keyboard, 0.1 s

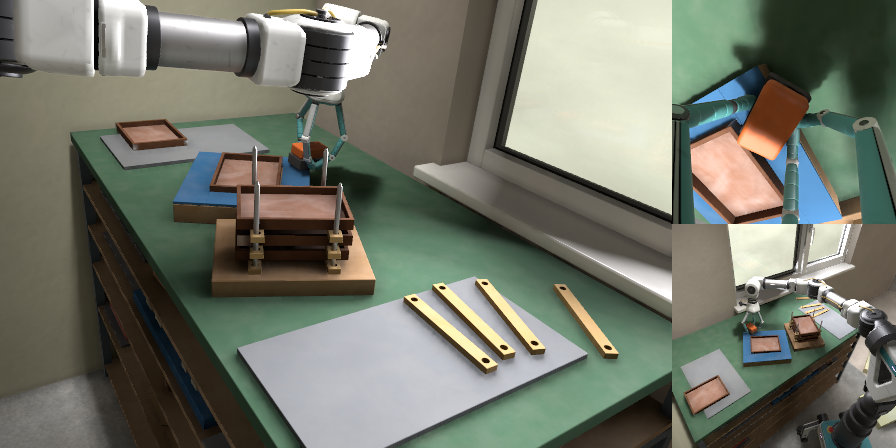R -20 433 1176, -12 99 3, 56 9 -82, 36, tips 0 -42 199, 5 15 194, -4 15 194. Base. Camera 1290, 4 44 90, 100 -8 0

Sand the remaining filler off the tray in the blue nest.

> a1 s19 x15
